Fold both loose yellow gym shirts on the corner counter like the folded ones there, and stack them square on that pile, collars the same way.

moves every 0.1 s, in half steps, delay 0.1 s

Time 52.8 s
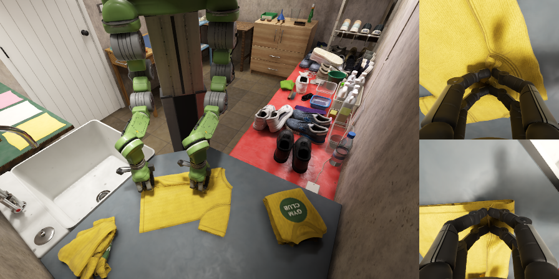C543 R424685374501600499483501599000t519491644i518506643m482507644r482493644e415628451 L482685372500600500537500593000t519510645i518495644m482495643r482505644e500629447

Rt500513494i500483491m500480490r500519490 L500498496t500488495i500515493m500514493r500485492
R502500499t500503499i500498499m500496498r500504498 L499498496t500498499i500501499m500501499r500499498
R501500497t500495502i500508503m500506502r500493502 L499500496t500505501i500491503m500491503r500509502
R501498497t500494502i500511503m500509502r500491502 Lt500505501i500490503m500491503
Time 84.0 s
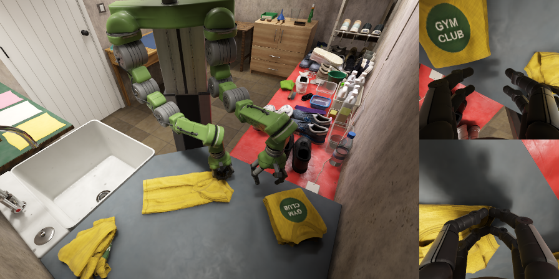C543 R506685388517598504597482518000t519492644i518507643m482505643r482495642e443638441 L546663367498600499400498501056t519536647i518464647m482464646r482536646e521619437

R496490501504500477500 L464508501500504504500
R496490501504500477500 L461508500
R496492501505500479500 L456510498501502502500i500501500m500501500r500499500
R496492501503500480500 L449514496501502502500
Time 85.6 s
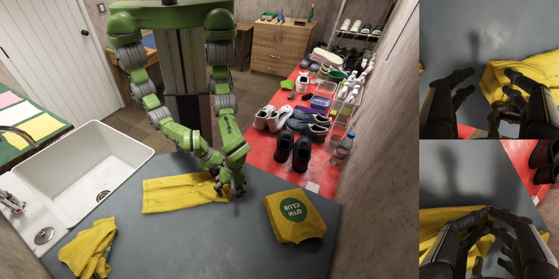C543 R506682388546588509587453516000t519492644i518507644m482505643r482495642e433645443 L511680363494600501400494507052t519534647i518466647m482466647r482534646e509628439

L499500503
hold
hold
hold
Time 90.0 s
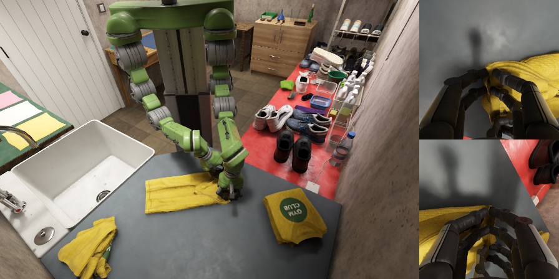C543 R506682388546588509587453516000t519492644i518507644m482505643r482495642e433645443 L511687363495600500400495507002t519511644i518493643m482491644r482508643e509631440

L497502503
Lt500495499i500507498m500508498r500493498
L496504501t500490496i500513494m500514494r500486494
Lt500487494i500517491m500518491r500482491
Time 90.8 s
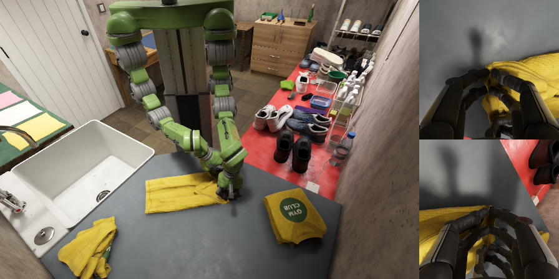C543 R506682388546588509587453516000t519492644i518507644m482505643r482495642e433645443 L510687363495600500400495507000t519509644i518493644m482492644r482507644e508631440

hold
hold
hold
R498488501 L494492502
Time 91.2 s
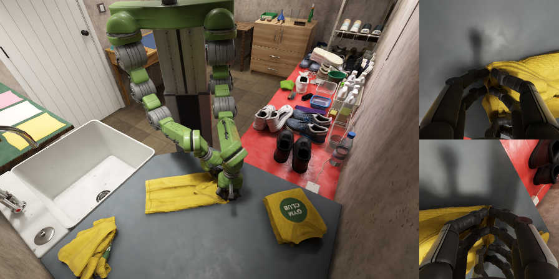C543 R506682388546588509587453516000t519492644i518507644m482505643r482495642e433645443 L510687363495600500400495507000t519509644i518493644m482492644r482507644e508631440

R496476501 L494478502
R494470500 L492466501e498488494
R490466502 L490460502e497488493
R486462501 L486456501500498500500
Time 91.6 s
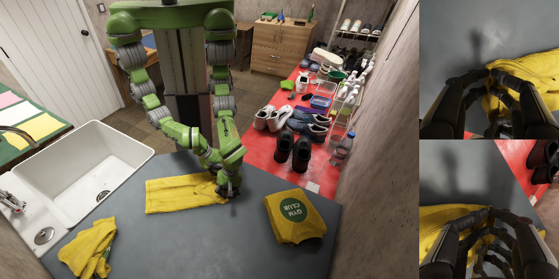C543 R505676388546588509587453516000t519492644i518507644m482505643r482495642e433643442 L509681363495600500400495507000t519509644i518493644m482492644r482507644e508629440

R481460501 L481456501
R476460499 L476454499502498499500
R469458497 L471452496
R460460496501502502500 L463452497499496498500
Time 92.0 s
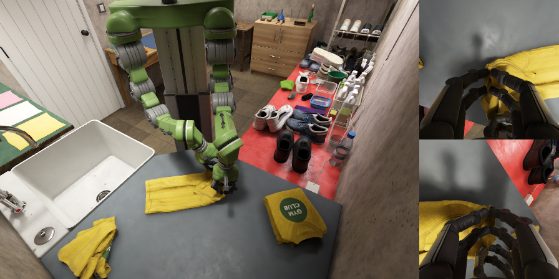C543 R501669388546588509587453516000t519492644i518507644m482505643r482495642e432641442 L505672363495600501400495505000t519509644i518493644m482492644r482507644e507625439

R454460497e486498491 L456452498499494498500
R447460497502502499500e484500491 L449454496500494500500
R442464495 L442456495500496500500
R435468493 L436460495502494499500
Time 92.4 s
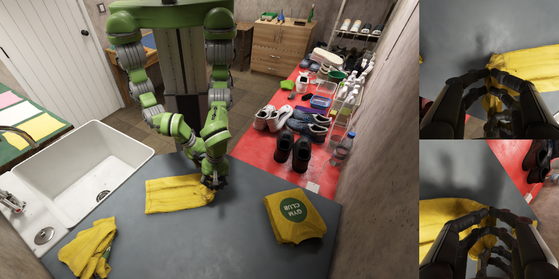C543 R491660386547588509587453514000t519492644i518507644m482505643r482495642e429641441 L495663361496600500400496502000t519509644i518493644m482492644r482507644e504618437

R429474493501502502500 L431464493502494499500
R424478491503502501500e485488499 L426470492500492500500e470480479
R419482491503502501500 L424476493499492498500
R417488491 L424484491499492498500
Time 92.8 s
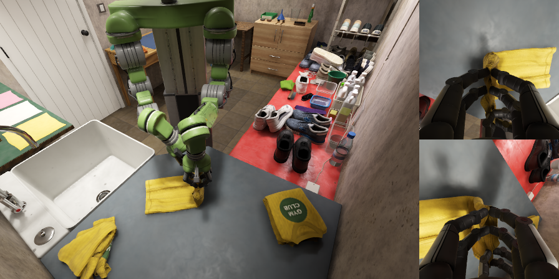C543 R473654384547588509587453513000t519492644i518507644m482505643r482495642e421637441 L478655359498600501400498496000t519509644i518493644m482492644r482507644e496610432

R417496491501502502500 L422490492500492500500
R419502491503502501500 L422496494500492500500
R420508493503502501500 L424502493497494499500
R424514493 L426512492497494499500
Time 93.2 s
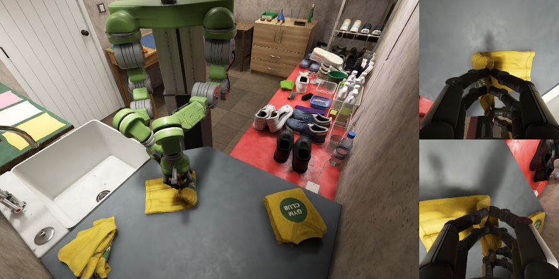C543 R457654382547588509587453511000t519492644i518507644m482505643r482495642e415634444 L463654357499600501400499491000t519509644i518493644m482492644r482507644e490607429

R429520493501502502500 L431518494500492500500e464506480
R435526493 L438522494500494500500e467506481
R440530493501502502500 L444528494498494501500e468502484
R447532495501502502500 L451532495498494501500
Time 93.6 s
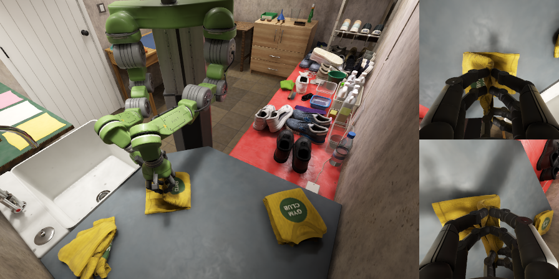C543 R440660379546588509588453509000t519492644i518507644m482505643r482495642e408632446 L447660355500600501401500485000t519509644i518493644m482492644r482507644e480607424

R454534498 L456536498498496501500
R463536499 L464538497498496501500
R469536497501502502500 L471538498
R476536499e493498503 L478538500498498501500e484524491
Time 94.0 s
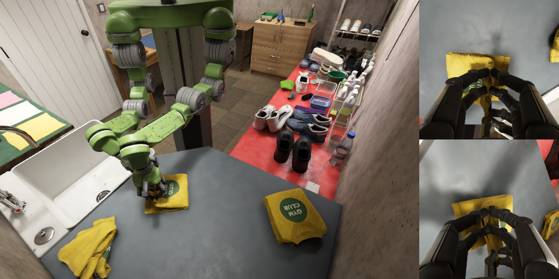C543 R431668378546588509588453508000t519492644i518507644m482505643r482495642e406635447 L439668354500600501402500482000t519509644i518493644m482492644r482507644e475609421

R481536501e496496506 L483538500500498500500e486524492
R487532501 L487536501
R492530501 L494536500
R496528500 L496532501
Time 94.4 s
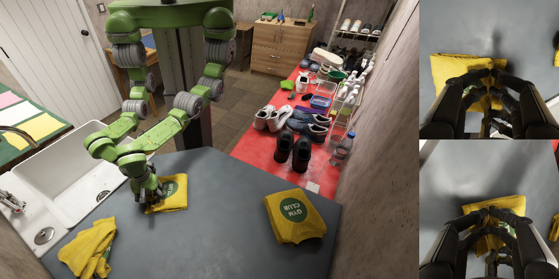C543 R428675378546588509588453508000t519492644i518507644m482505643r482495642e405635448 L435676353501600501402501481000t519509644i518493644m482492644r482507644e473612420

R498524501 L499526503
R501514502 L501514504
L503504503498500501500
hold
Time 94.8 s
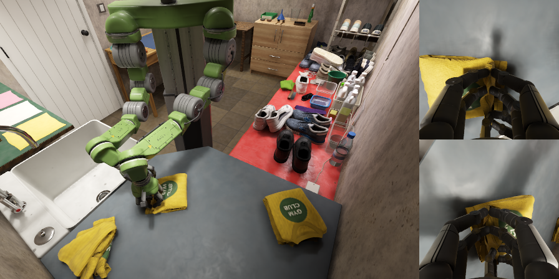C543 R427680378546588509588454508000t519492644i518507644m482505643r482495642e405638448 L435681353500600501402501481000t519509644i518493644m482492644r482507644e473615420

hold
hold
hold
R503498501
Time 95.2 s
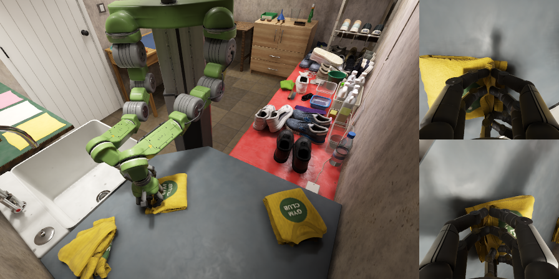C543 R427679378546588509588454508000t519492644i518507644m482505643r482495642e405638448 L435681353500600500402500481000t519509644i518493644m482492644r482507644e473615420

L505498502
R503498503
R503498503
R503498501
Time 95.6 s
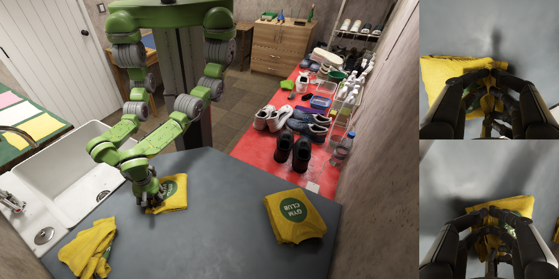C543 R428679378546588509588454508000t519492644i518507644m482505643r482495642e405638448 L435681353500600500402500481000t519509644i518493644m482492644r482507644e474615420

hold
hold
hold
hold
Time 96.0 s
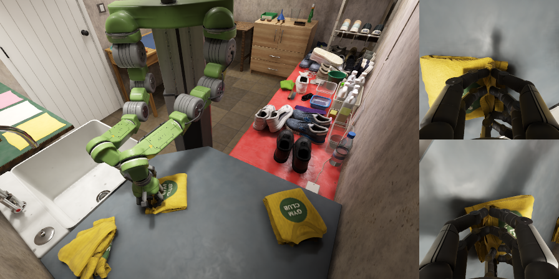C543 R428679378546588509588454508000t519492644i518507644m482505643r482495642e405638448 L435681353500600500402500481000t519509644i518493644m482492644r482507644e474615420

hold
hold
hold
hold
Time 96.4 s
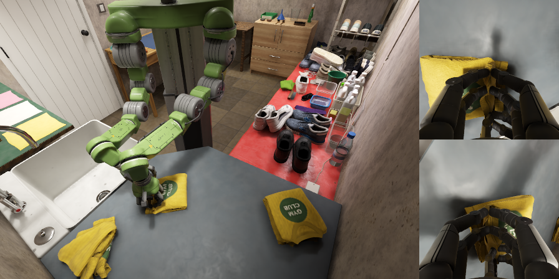C543 R428679378546588509588454508000t519492644i518507644m482505643r482495642e405638448 L435681353500600500402500481000t519509644i518493644m482492644r482507644e474615420

hold
hold
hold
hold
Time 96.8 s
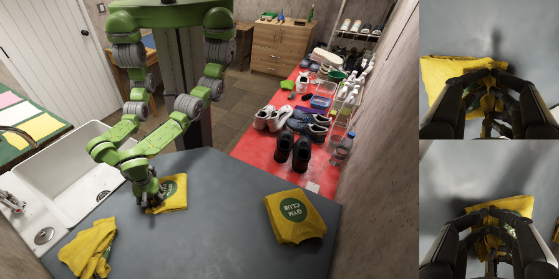C543 R428679378546588509588454508000t519492644i518507644m482505643r482495642e405638448 L435681353500600500402500481000t519509644i518493644m482492644r482507644e474615420

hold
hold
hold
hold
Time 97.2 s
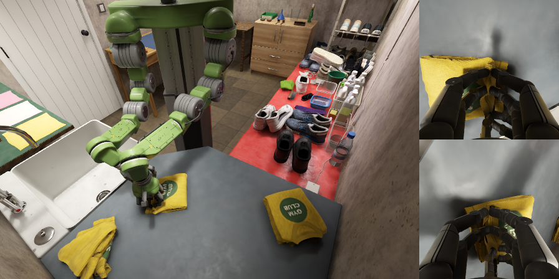C543 R428679378546588509588454508000t519492644i518507644m482505643r482495642e405638448 L435681353500600500402500481000t519509644i518493644m482492644r482507644e474615420

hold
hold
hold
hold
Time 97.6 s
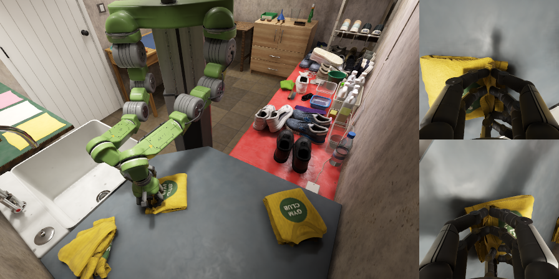C543 R428679378546588509588454508000t519492644i518507644m482505643r482495642e405638448 L435681353500600500402500481000t519509644i518493644m482492644r482507644e474615420

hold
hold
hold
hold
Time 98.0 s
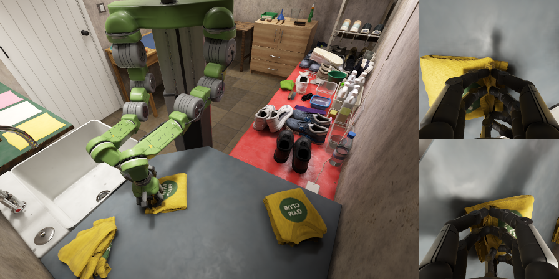C543 R428679378546588509588454508000t519492644i518507644m482505643r482495642e405638448 L435681353500600500402500481000t519509644i518493644m482492644r482507644e474615420

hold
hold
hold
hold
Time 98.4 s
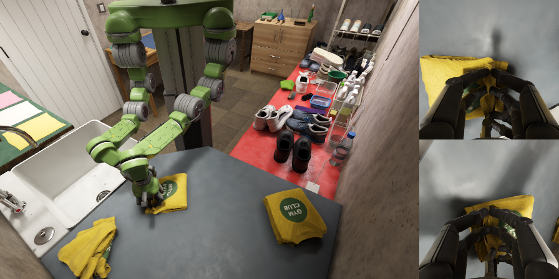C543 R428679378546588509588454508000t519492644i518507644m482505643r482495642e405638448 L435681353500600500402500481000t519509644i518493644m482492644r482507644e474615420

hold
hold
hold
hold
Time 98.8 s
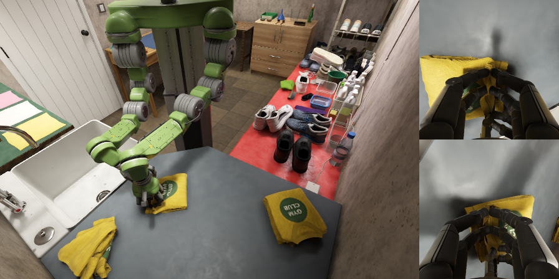C543 R428679378546588509588454508000t519492644i518507644m482505643r482495642e405638448 L435681353500600500402500481000t519509644i518493644m482492644r482507644e474615420

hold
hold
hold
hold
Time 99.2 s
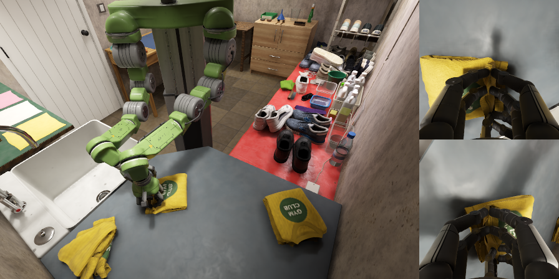C543 R428679378546588509588454508000t519492644i518507644m482505643r482495642e405638448 L435681353500600500402500481000t519509644i518493644m482492644r482507644e474615420

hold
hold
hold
R496498501 L501500502
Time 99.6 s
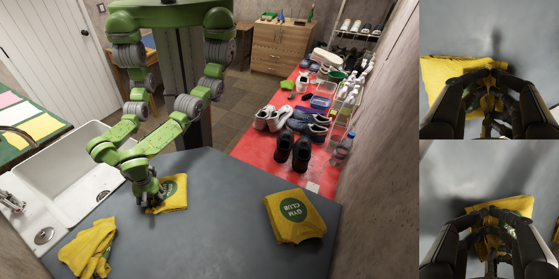C543 R428679378546588509588454508000t519492644i518507644m482505643r482495642e405638448 L435681353500600500402500481000t519509644i518493644m482492644r482507644e474615420

R490498502
R484500502 L499500503
R482500503
R484500502 L499498503
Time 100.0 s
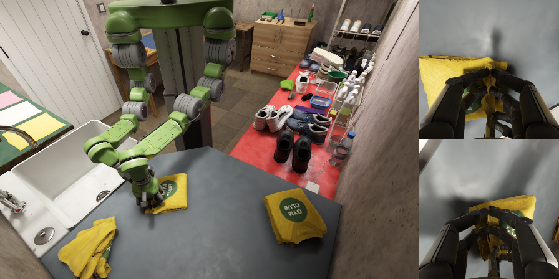C543 R425679378546588509588454508000t519492644i518507644m482505643r482495642e404638448 L435681353500600500402500481000t519509644i518493644m482492644r482507644e473615420

R486500503 L499498503
hold
hold
hold
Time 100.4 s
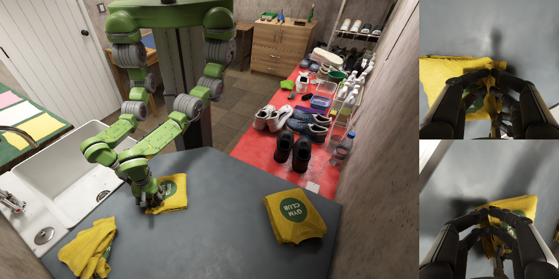C543 R422680378546588509588454508000t519492644i518507644m482505643r482495642e403637448 L435681353500600500402500481000t519509644i518493644m482492644r482507644e473615420

hold
hold
R501498502t500520489i500471482m500473484r500526484 Lt500479488i500529482m500530481r500471482
R501498502499500503500t500518490i500473484m500476485r500524486 L501500502t500481490i500527484m500528483r500473484
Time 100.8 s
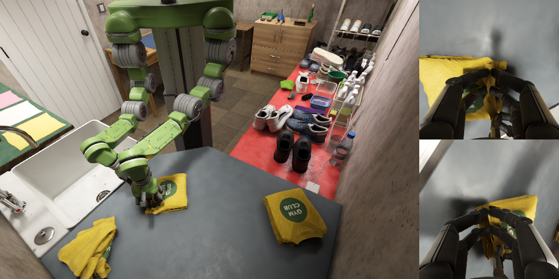C543 R422680378546588509588454508000t519492644i518507644m482505643r482495642e403637448 L435681353500600500402500481000t519509644i518493644m482492644r482507644e473615420

R501498502500500504500t500513494i500480490m500482491r500517492 Lt500486493i500520489m500522489r500480489
R499498503500500504500t500502499i500496498m500498499r500502499 L499500503500502500500t500497499i500504498m500506498r500496498
R498496501500500504500t500494502i500507502m500509503r500491503 L499500503t500506502i500493503m500494502r500507503
R498496501500500504500t500493502i500509503m500510503r500490503 L496500501t500507502i500490503m500492502r500510503
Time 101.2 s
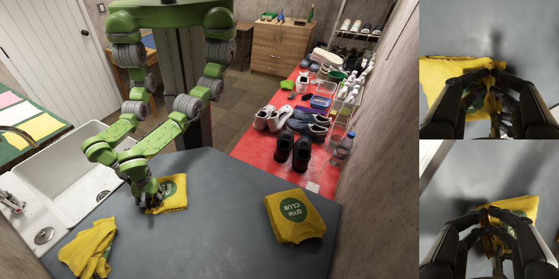C543 R422680378543590509589456508000t519491645i518507644m482506644r482494644e404637448 L434681353500600500402500482001t519510645i518492644m482491645r482508644e473615420

R498498501500500504500t500490502i500513503m500511502r500489502 L496500501t500510502i500487503m500488503r500513503
R496498501498500505500t500496500i500506501m500505501r500495501 L496498501500502500500t500504501i500494501m500494501r500506501
R496498501t500495500i500506500m500506500r500493500 L496500501t500504500i500495500m500495500r500505500
R496498501499500503500t500498500i500502500r500496500 L494498502i500498500m500498500r500502500
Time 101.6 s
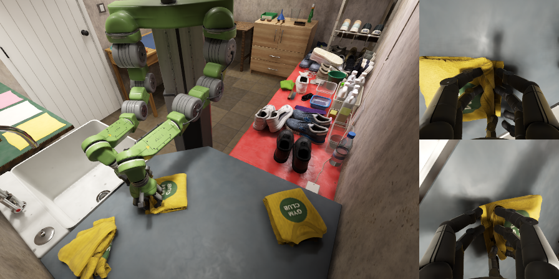C543 R421679378540591508591459508021t519482646i518518646m482517646r482483646e404636448 L433681353501600501401501483021t519519647i518481647m482481647r482519647e472614419

R496498501500500504500t500495500i500505500m500506500r500494500 L494498500t500505500i500495500m500495500r500505500
R496498500500500504500t500497500i500503500m500503500r500497500 L494498500500502500500t500502500i500498500m500498500r500502500
R494498500500500504500t500495500i500506500m500506500r500494500 L494500502t500505500i500495500m500495500r500505500
R494498500500500504500t500497500i500503500m500503500r500497500 L494498500498502501500t500502500i500498500m500498500r500502500
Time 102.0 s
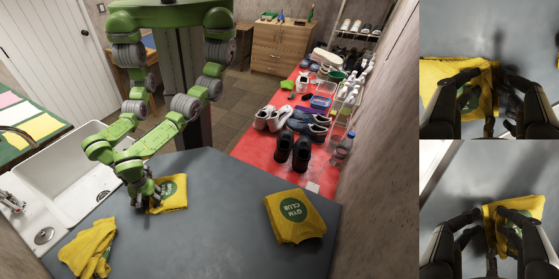C543 R419679377538592508592462508030t519477647i518523646m482523646r482477646e404636448 L431681353501600501401501484030t519523647i518477647m482477647r482523647e470613419

R492498501499500503500t500497500i500504500m500504500r500496500 L491498499498504501500t500504500i500496500m500496500r500504500
R489498500497500503500t500497500i500503500m500503500 L489498500500504500500t500502500m500498500r500502500
R485498499498500505500i500503500r500497500 L485498499500504500500t500503500i500497500m500497500r500503500
R482498498500500504500t500497500i500503500m500503500r500497500 L480498499500506500500
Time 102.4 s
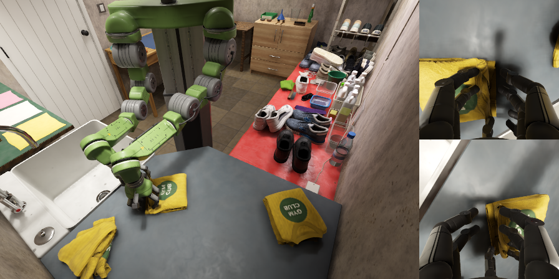C543 R417679377536593507593464509038t519473647i518527646m482527646r482473646e404636448 L429681352501600500401501486037t519527647i518474647m482474647r482526647e469613418

R480498497500500504500 L480498499500506500500t500502500i500498500m500497500r500503500
R480498497t500498500i500502500m500502500r500498500 L480498499498506501500i500498500e486498491
R480498499500500504500 L480498499499506503500t500502500i500498500m500498500r500502500
R483498500500500504500t500498500i500502500m500502500r500498500 L484498498501506502500i500498500m500498500r500502500
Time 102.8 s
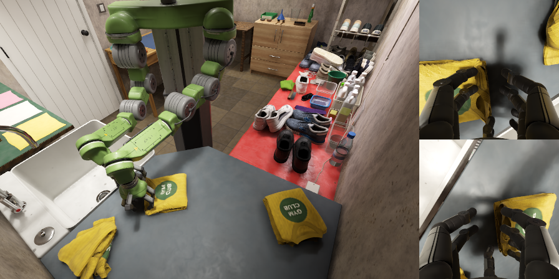C543 R412679376533594507594466509043t519470647i518529647m482529646r482471646e403635447 L424682351501600500400501491041t519529647i518471647m482471647r482529647e466611416

R489498500500500504500 L489496498500506500500t500502500i500498500
R494500500500502504500i500502500m500502500r500498500 L494498502500506500500i500497500m500498500r500502500
R499494503500510506500t500499500 L498496501498514501500t500502500
R502490506499520509500t500499500i500502500m500502500r500498500 L502488499498522501500i500497500m500498500r500502500
